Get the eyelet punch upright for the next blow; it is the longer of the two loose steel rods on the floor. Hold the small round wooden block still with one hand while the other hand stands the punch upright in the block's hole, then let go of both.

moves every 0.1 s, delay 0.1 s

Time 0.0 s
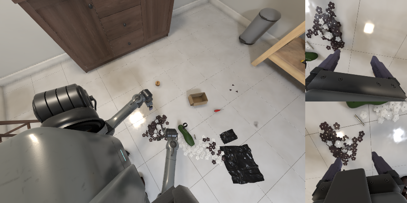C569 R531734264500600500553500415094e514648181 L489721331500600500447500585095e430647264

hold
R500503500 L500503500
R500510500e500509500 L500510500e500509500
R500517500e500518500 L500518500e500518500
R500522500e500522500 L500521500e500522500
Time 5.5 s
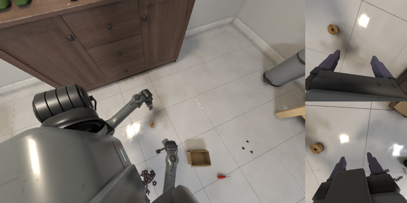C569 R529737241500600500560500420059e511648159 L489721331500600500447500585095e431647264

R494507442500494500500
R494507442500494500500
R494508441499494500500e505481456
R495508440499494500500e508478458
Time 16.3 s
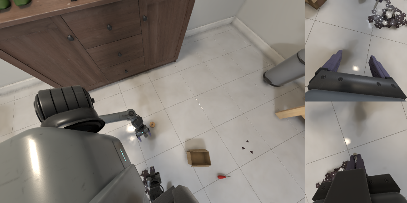C569 R497733208487586549597500526008e522626115 L485733256527583452413500450083e402639272

R486487554524495507500 L501507477494485496500
R487489549522495507500 L501508480495487496500
R488492540518496506500 L500510485497490496500
R492495529513497505500 L500509490498493497500
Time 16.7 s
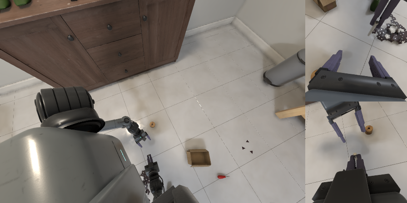C569 R492728229475565572594500533008e521633123 L485737247541578453424500435083e399636262

R495497519509498503500 L500508494
R498498509505499502500 L501505498499499500500
R500499503
hold
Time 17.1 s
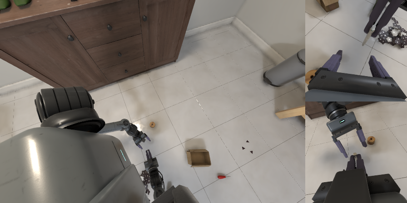C569 R490727234471557577594500535008e520635126 L485739246544576453427500432083e400637261

hold
hold
B504503501
B512511502
L501500503 B523520504
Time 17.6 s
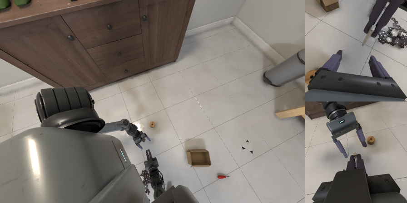C569 R490727234471557577594500535008e521635127 L485739245544576453427500432083e401636261

B533528506
B541534507
B545537508
B545538508
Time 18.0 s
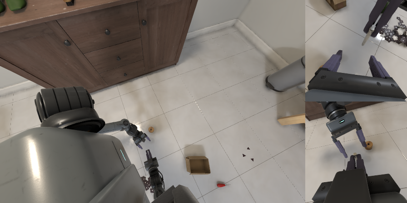C569 R490727234472557577594500535008e520635126 L485739245544577453427500432083e400636261

B542536508
B537531507
B529525505
B520517503
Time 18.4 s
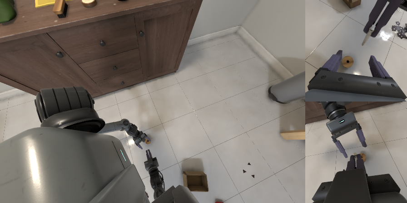C569 R490727234471557577594500535008e521635127 L485739246544577453427500432083e401637262

B509507502
hold
hold
hold
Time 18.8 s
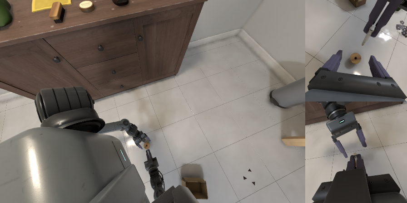C569 R490727235471557577594500535008e520635125 L485739247544577453427500432083e400637260

hold
hold
hold
hold
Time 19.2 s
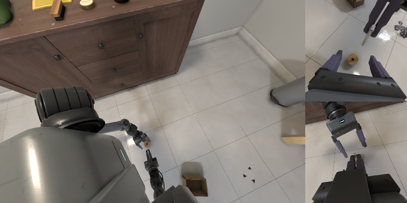C569 R490727234471557577594500535008e520635126 L485739246544577453427500432083e400636261

hold
hold
R499507499 L500510499
R500516502 L500522502
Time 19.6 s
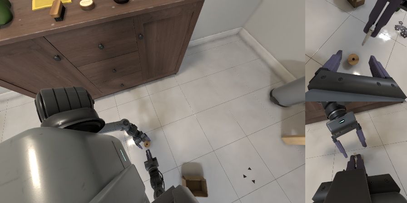C569 R490727234471557577594500535008e520635126 L485739246544576453427500432083e400636261

R500523503 L501532502
R500528501 L500538500
R499527498 L500537499
R499523497 L499531498
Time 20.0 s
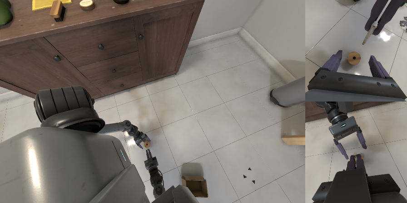C569 R490737234472557577594500535008e518639132 L485753246544576453427500432083e409641263

R499516499 L499522498
R500510500 L499514500
R499505500 L499507501
hold
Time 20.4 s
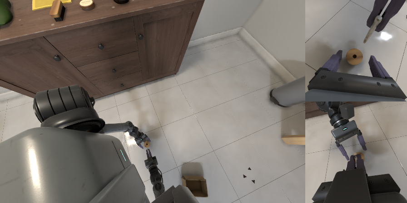C569 R490745234471557577594500535008e517641137 L484763245544576453427500432083e418645267

hold
R500500499
hold
hold
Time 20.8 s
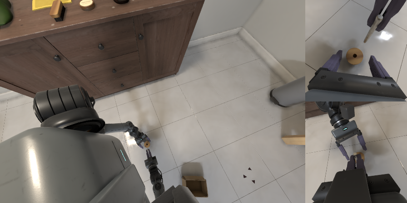C569 R489745234471557577594500535008e517641138 L484764245544576453427500432083e418645267

R499501506 L503503499500500500497
R496502512 L505508497
R494507518 L505513496
R494512519 L504516498
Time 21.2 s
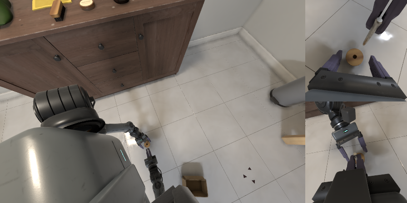C569 R489745236471557577594500535008e516642140 L485765244544576453427500432083e421646268

R496514516 L503516499
R497515511 L502514499
R498512505 L501510499
R499508502 L500506499500500500473
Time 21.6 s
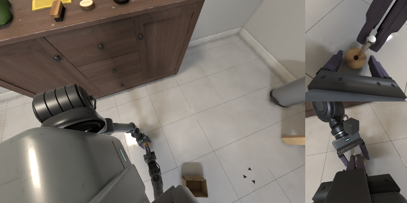C569 R487751243471557577594500535008e513646149 L487772243544576453427500432080e432648271

L500503499
R499501499
hold
hold
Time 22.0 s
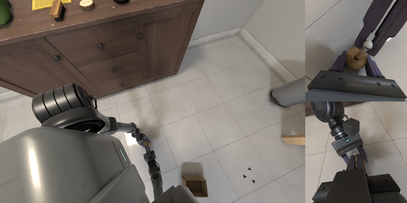C569 R486754243471557577594500535008e513646152 L487774243544576453427500432056e435648272

R500500500
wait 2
R501502501500500499500
R501504501
R500505501
R500506500
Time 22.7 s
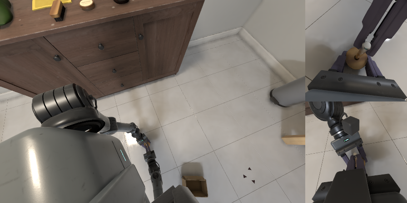C569 R487755243472557577594499535008e512647153 L487774243544576453427500432056e435648272

R500507500
R500509500
R500510500
R500510500
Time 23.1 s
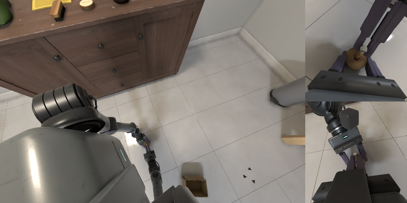C569 R487758243472557577594499535008e512647158 L487774243544576453427500432056e435648272

R500509500
R500507500
R500506500
R500505500
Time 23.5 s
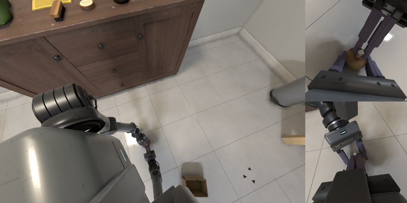C569 R486762243472557577594499535008e510648164 L487774243544576453427500432056e435648272

hold
hold
R500502499499500500524 L500500500500500500528
hold
hold
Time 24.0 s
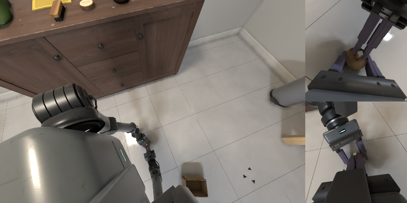C569 R486763244472557577594500535008e510648166 L487774243544576453427500432056e435648272

hold
R500500501
L500500500
hold
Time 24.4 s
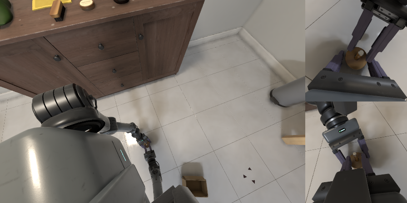C569 R486763243472558577594500535032e510648166 L487774243544576453427500432080e435648272

hold
hold
hold
R501499498 L499499501
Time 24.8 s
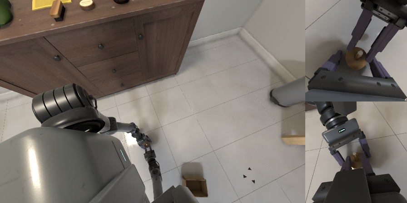C569 R487763244472558577594500535032e510648166 L487774243544576453427500432084e435648272

R503493492 L494493506
R506485483 L488485512
R508474474 L481475517
R508467471 L478467519
